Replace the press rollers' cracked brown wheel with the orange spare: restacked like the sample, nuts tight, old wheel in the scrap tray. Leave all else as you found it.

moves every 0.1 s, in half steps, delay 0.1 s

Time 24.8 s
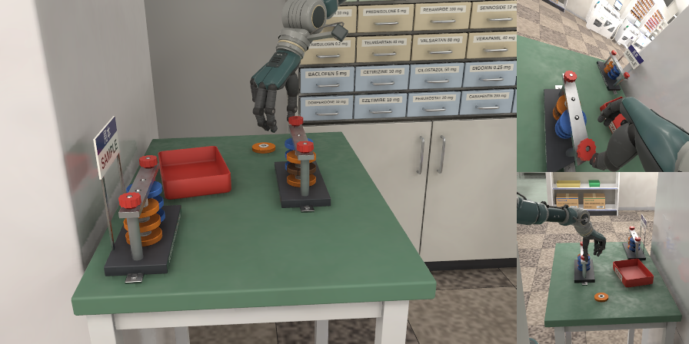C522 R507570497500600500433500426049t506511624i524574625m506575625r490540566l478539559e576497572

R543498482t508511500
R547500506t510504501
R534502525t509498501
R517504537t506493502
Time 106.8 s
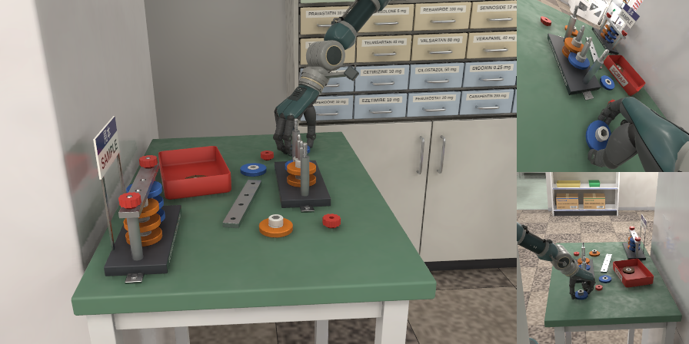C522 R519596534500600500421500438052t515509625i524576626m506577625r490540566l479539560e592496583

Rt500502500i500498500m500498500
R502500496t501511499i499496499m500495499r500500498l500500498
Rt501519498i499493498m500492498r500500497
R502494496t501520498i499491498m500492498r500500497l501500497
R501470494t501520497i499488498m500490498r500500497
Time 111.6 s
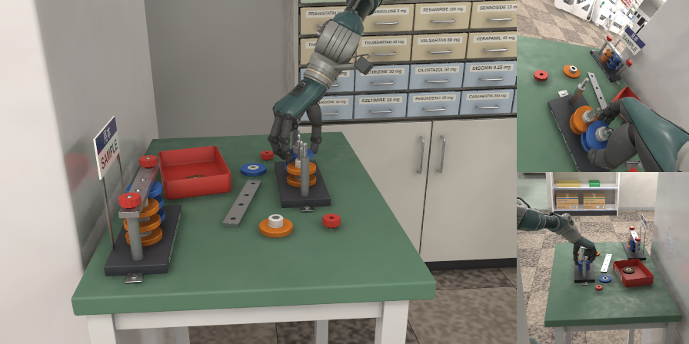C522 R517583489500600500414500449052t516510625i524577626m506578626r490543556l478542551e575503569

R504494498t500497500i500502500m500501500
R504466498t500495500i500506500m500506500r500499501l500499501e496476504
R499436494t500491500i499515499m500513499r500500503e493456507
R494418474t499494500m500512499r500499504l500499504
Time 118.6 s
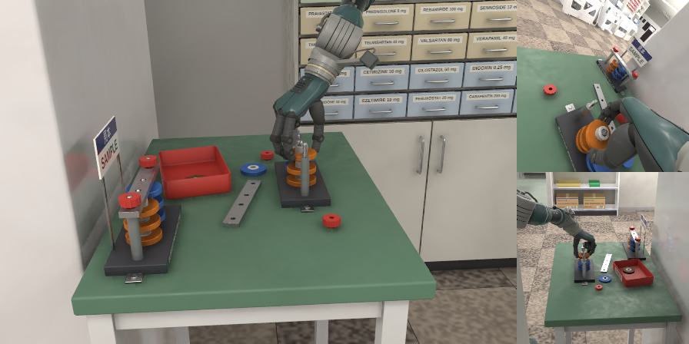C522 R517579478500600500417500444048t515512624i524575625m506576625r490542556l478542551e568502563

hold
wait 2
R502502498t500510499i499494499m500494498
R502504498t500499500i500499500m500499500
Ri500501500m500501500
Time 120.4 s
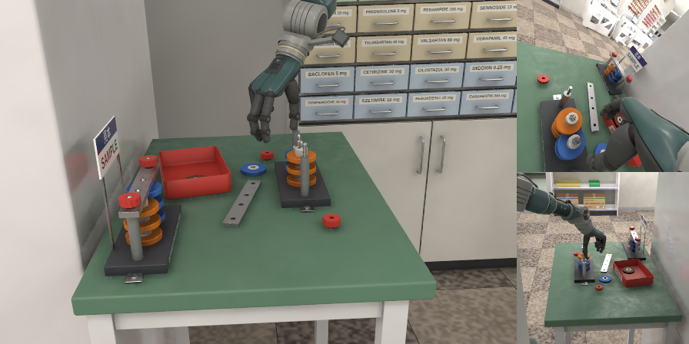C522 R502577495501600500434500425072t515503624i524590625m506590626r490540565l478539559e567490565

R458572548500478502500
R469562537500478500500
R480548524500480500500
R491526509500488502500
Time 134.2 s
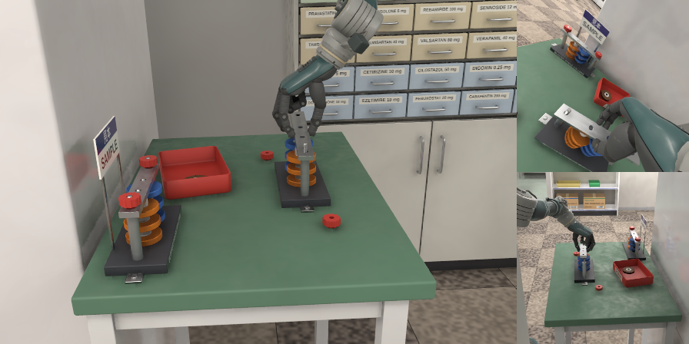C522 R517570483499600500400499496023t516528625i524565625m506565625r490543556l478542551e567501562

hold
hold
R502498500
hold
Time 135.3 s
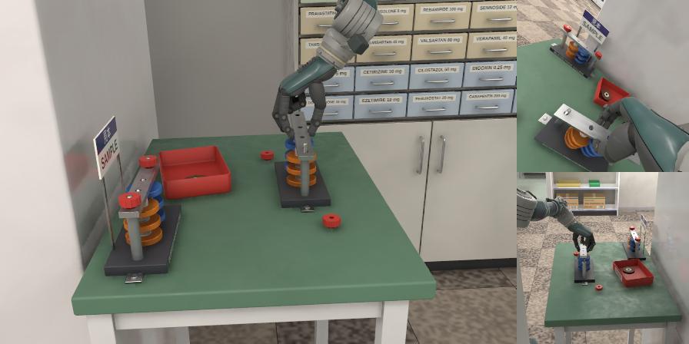C522 R517571483499600500400499496023t515527624i524565625m507565625r490543556l478542551e567502562

R502498498
hold
hold
hold
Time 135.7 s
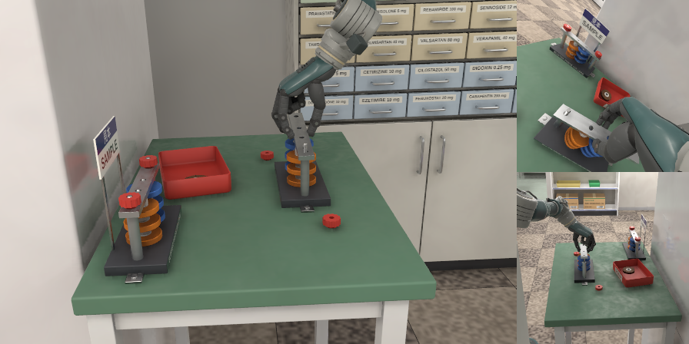C522 R517571483500600500400500496023t515528624i524565625m507566625r490543556l478542551e567502562

hold
hold
R500498496
R498500496
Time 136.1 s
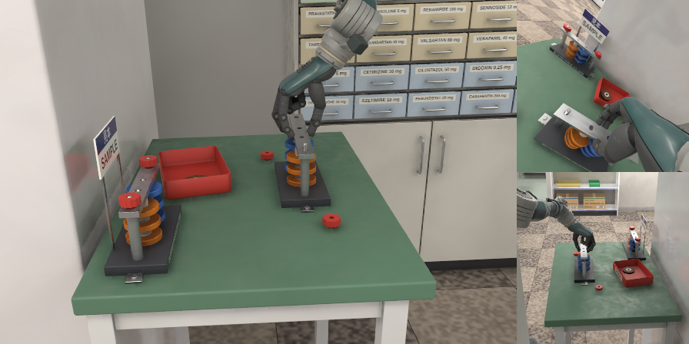C522 R517571483500600500400500496023t515528624i524565625m507566625r490543556l478542551e567502562

hold
R501500494
R505498494
R509498493
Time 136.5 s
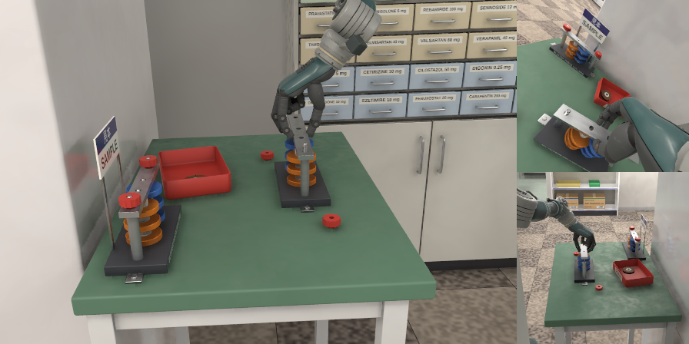C522 R517571483500600500400500496023t514528624i524566625m507566626r490543556l478542551e567502561

R510500495
R510500499i498490497m499491497
R508500499
R504500502t502516496
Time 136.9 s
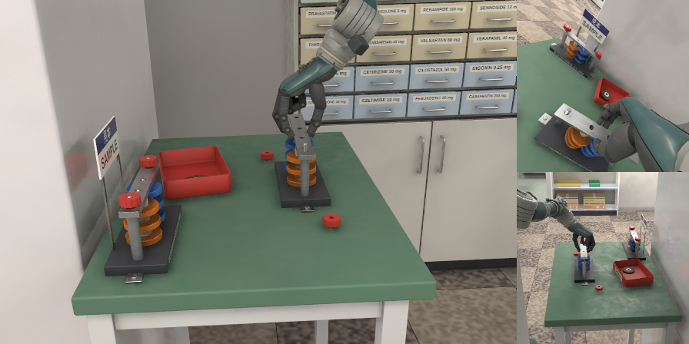C522 R517571483500600500400500496023t514529624i523566625m506566626r490543556l478542551e567502562

R502500502
R498500500
R496502498
R498500496
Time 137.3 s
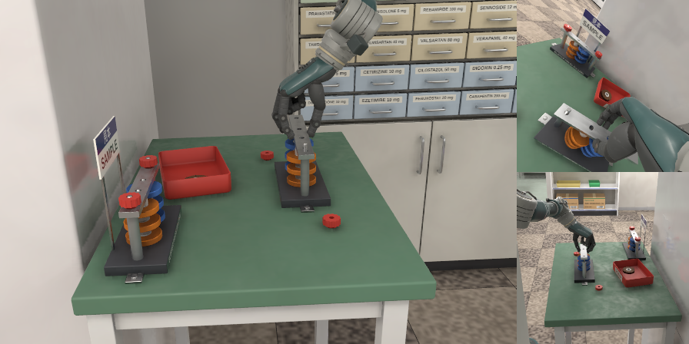C522 R517571483500600500400500496023t515528624i523566625m506566626r490543556l478542551e567502562

R502500496
R506498496
R506500498
R504502498
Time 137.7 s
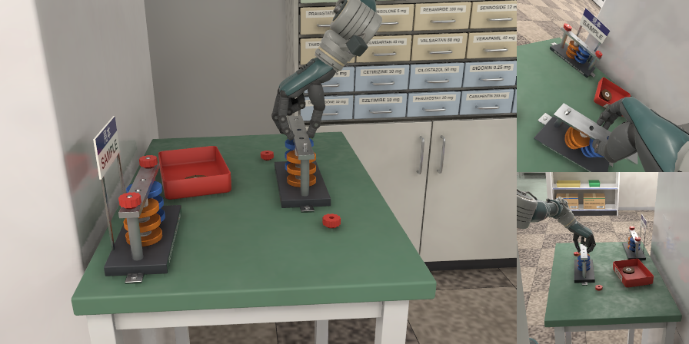C522 R517571483500600500400500496023t515528624i523566625m506566626r490543556l478542551e567502562

R504504498
R504504498
R504504498
R504504498
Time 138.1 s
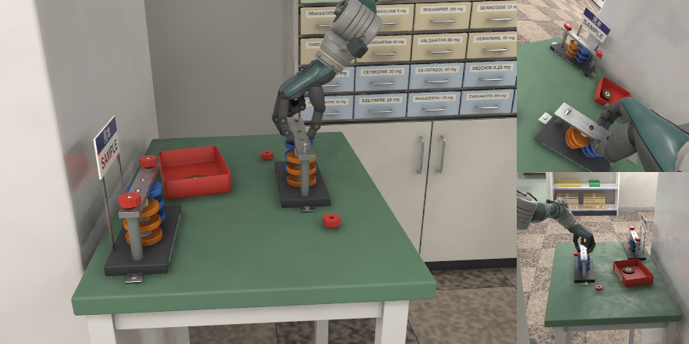C522 R517572483500600500400500496023t515528624i523566625m506566626r490543556l478542551e567503562

hold
hold
hold
R504502498t501510498i500494499m500495498
R504504498t500501500i500499500m500499500
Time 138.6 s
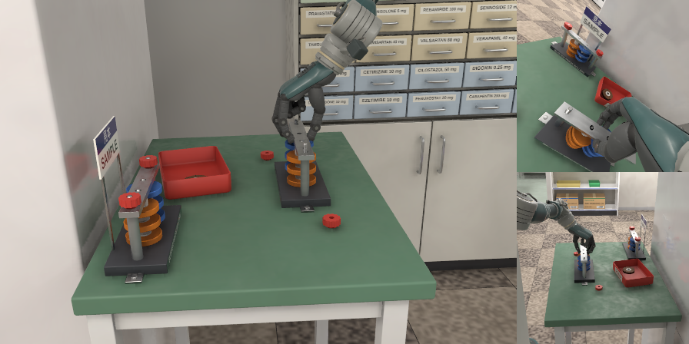C522 R517573483500600500400500496023t515528624i523566625m506566626r490543556l478542551e568503562

Rt500499500i500501500m500501500
Rt500498500i499501500m500501500
Rt500498500i500502500m500502500
R502494496t500497500i500502500
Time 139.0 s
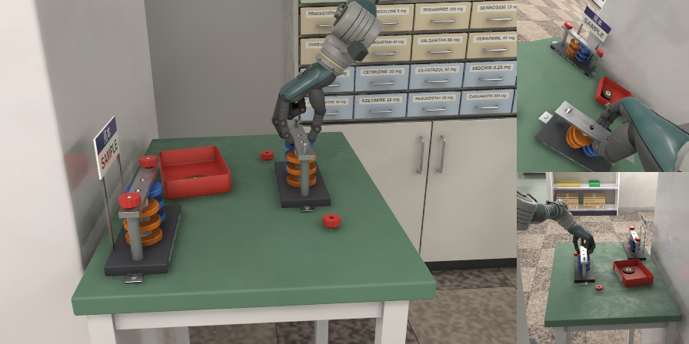C522 R517573483500600500400500496027t514526625i523568626m506568626r490543556l478542551e568504562

R501468494502496500500t500493500i500508500m500508499r500499502l500499501
R503444486500490500500t500492500i500508500r500500504l501498505e492464503
R509442463500488500500i500505500r500499504l500498504
R515456437500488500500t501497500r500497504l501498504
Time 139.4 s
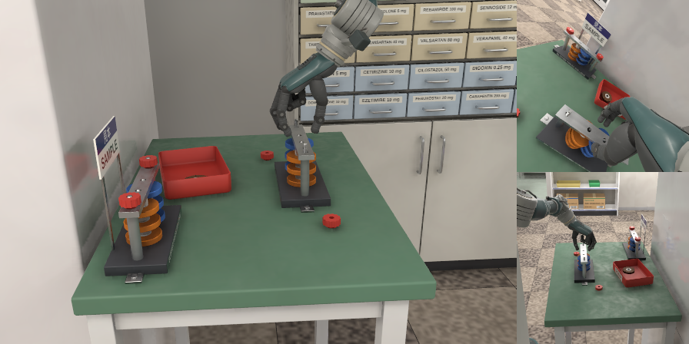C522 R518564480500600500400500490043t514518625i523576626m506576625r490543560l478540554e565498561

R517484416500486500500r500497504l501498503
R518514408500486500500r500498504l501499503e461516437
R520534408500486500500r500500502e464526431
R521546414500486500500r500500502l500500501e472536432
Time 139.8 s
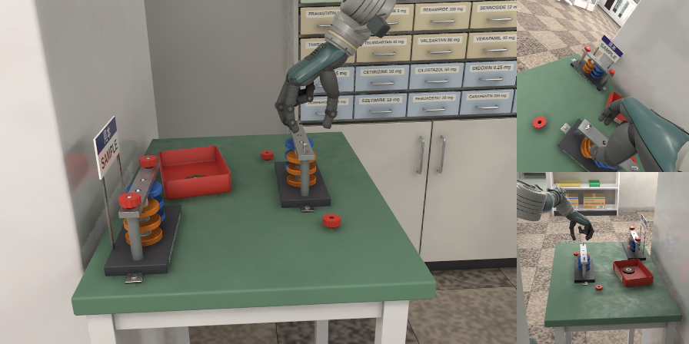C522 R522566461500600500402500480045t515517625i523576626m506577625r490540564l479538558e557501548

R521556420500486500500l500500501e481542435
R518562426500486502500r500500502e487544439
R516570432500486502500r500501501l500501501e493544444
R515576443498486500500
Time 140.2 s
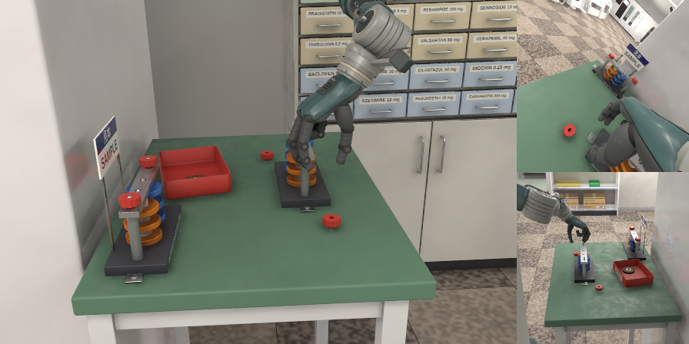C522 R526579445500600501405500469045t515517625i523576626m506577625r490540566l479539559e554511534

R511566463498486500500
R506550481500488500500
R503528492500492500500
R502510496
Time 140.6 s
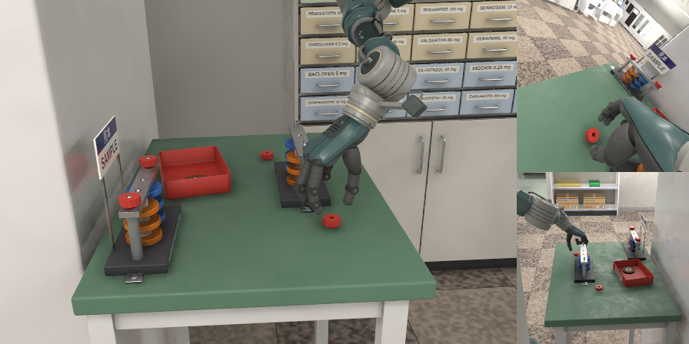C522 R527590440500600500408501462045t515517625i523576626m506577625r490540566l478539559e555517529

hold
R500500500
hold
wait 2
R502508498t500506500i500494500m500495500
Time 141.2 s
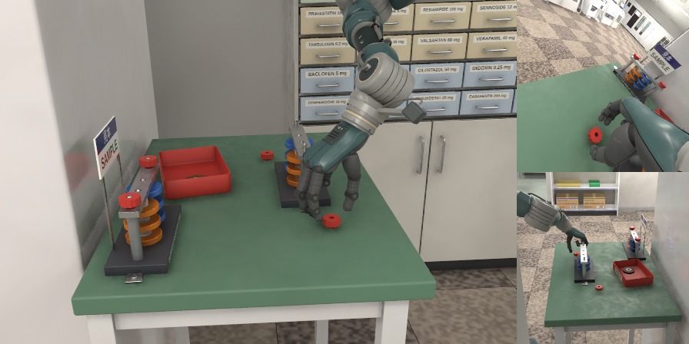C522 R527591440500600500408500461044t515517625i523576626m506576625r490540566l478539559e555517529

R500518498500500502500
R502522496t500505500i500494500m500495500e501508494
R502518498t500505500i500494500m500495500
Rt500505500i500494500m500495500
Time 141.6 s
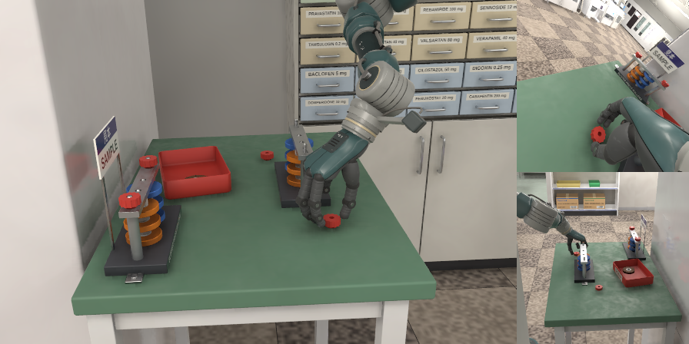C522 R527595440500600500408500461029t515524625i523568626m506569625r490540566l478539559e556519528

R502502498t500505500i500494500m500495500
R502500498t500505500i500494500m500495500
Rt500500499i500498500m500495500
Rt500503499i500497499m500499499
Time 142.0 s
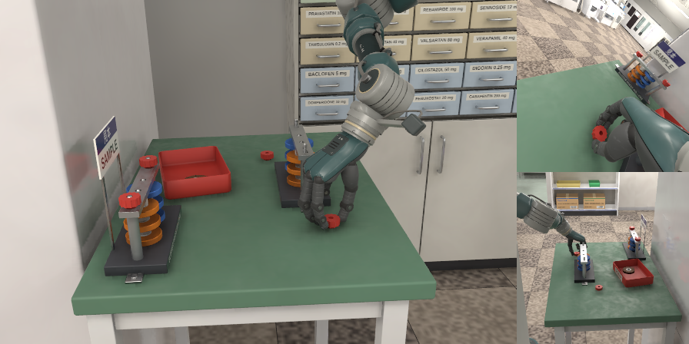C522 R527595440500600500408500461024t515525625i524564626m506564626r490540566l478539559e556519528

Rt501511497i500494498m500497498r500500499l501500499
Rt501518495i499492497m500495497r500500497l501500497
Rt502521494i498490497m500492497
Ri498490497r500500497l501500497
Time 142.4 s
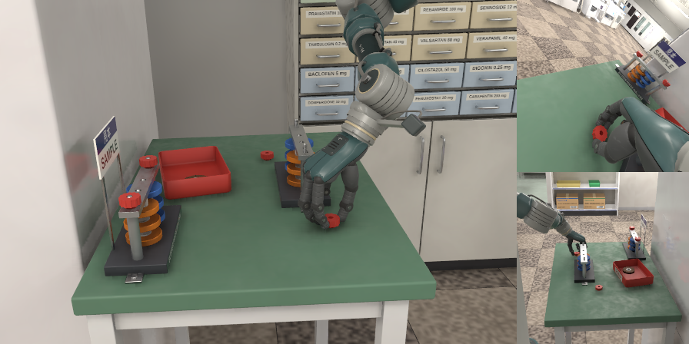C522 R527595440500600500408500461021t515528624i524563626m506565625r490540563l479539557e556519528

Rr500500497
Rm500491497r500500497l500500498
Rr500500497l500500498
R502494498500498500500
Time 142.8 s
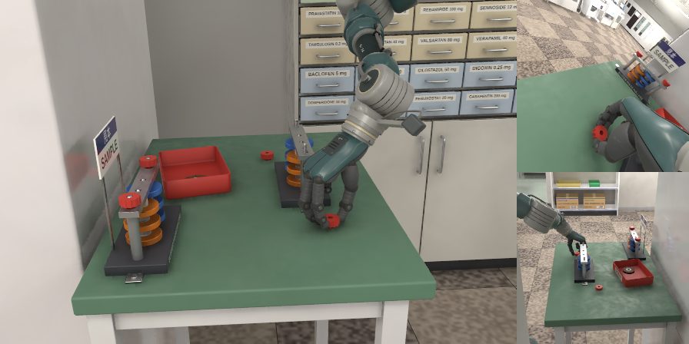C522 R527595440500600500408500461021t515528624i524563626m507565625r490540560l479539554e556519528

R500468500500492500500r500501497l500501498
R498438504500484500500
R495418516500480500500e483430538
R492412529500478500500r499501499l500501499
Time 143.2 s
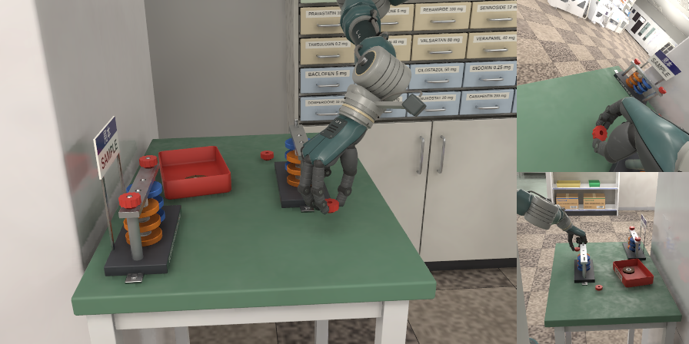C522 R526584441499600500412499452021t515528624i524563626m507565625r491541557l479540552e554511533

R486414543500476500500
R481422556500474500500
R476436568500476498500r500501499l500501499
R474452572500476498500e523426562
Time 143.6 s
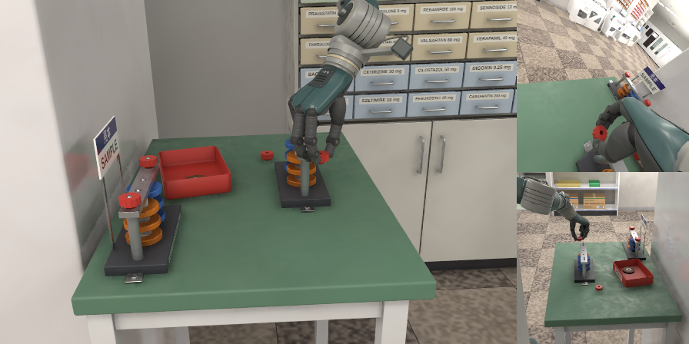C522 R521566456500600500424500435021t515528624i524563626m507565625r490542556l478542551e555494548

R479480558500476500500
R485502539500478500500
R494510519502486498500
R497504506
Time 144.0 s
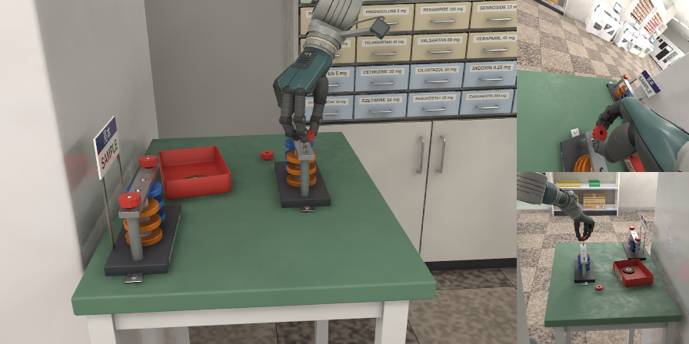C522 R518565464500600500433500426021t515528624i524563626m507565625r490542556l478542551e559486554

hold
hold
R504500500
hold
hold
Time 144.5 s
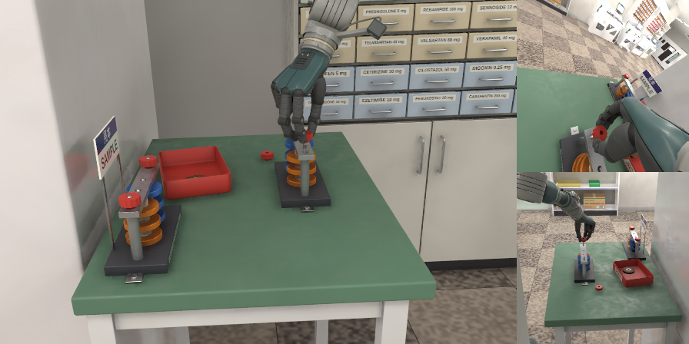C522 R518565464500600500433500426021t515528624i524563626m507565625r490542556l478542551e559486555

Rt503519495
hold
hold
hold
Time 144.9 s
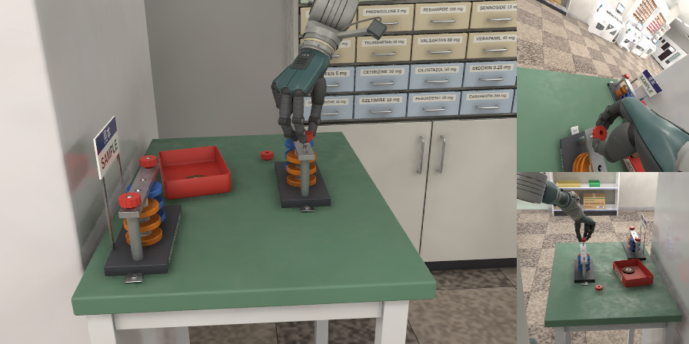C522 R518565464500600500433500426021t516528624i524563626m507565625r490542556l478542551e559486555

R504502498
R504504498500500502500
R502506498
R502506498
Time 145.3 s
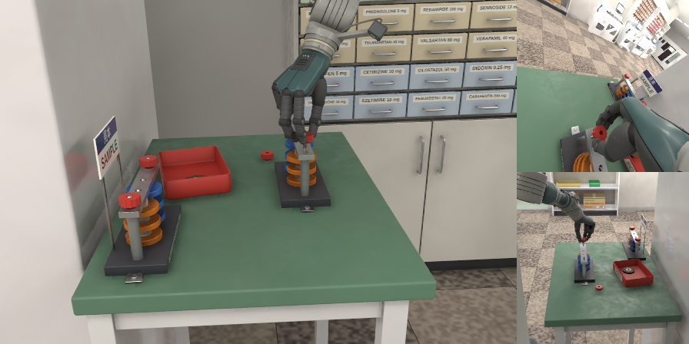C522 R518566464500600500433500426021t516528624i524563626m507565625r490542556l478542551e559487555

R502504498
R502506498
R502508498
R504508498
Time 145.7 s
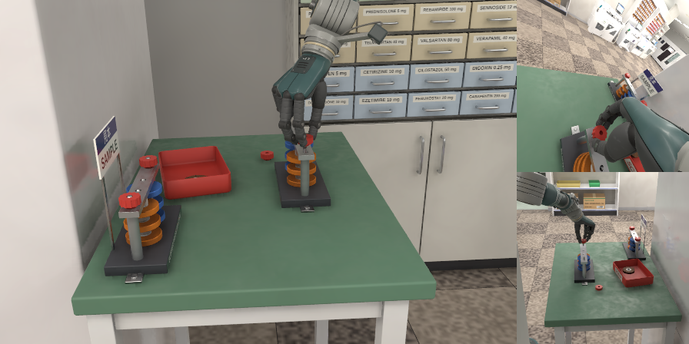C522 R518567464499600500433500426021t516528624i524563626m507565625r490542556l478542551e559488555

R504508498
R502508498
hold
hold
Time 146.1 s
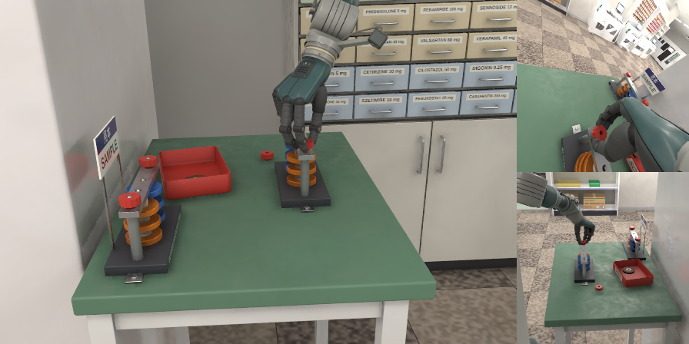C522 R518569464499600500433500426021t516528624i524563626m507564625r490542556l478542551e559489554

R500500496500500500500t501514496i499492498m499494498
R499502492t500505499i500497499m500498499
R497504484t500499500i500501500m500501500
R496504474i500502500m500502500
R497504462t501501499i500504500m500503500
